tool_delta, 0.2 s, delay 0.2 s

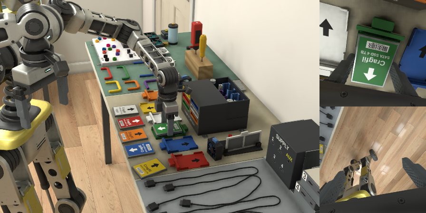R -252 518 866, 0 100 0, -51 0 -86, 110. L 35 906 1404, 0 100 0, 28 0 -96, 68. Base. Camera 931, 0 50 86, 100 -1 0

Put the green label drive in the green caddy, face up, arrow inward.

R500500500 L500500510500500500488 B500500500
